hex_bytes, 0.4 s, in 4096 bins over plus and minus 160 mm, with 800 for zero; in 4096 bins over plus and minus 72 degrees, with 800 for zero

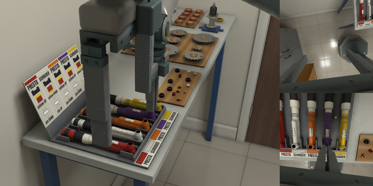R 40 625 926, 0 100 0, 47 0 89, 5. L -19 290 426, 0 100 0, 38 0 92, 128. Base. Camera 1542, 0 53 85, 100 -1 0

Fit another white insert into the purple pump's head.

8017FF82F7FC7FF992FA0800800800800800800000800800800
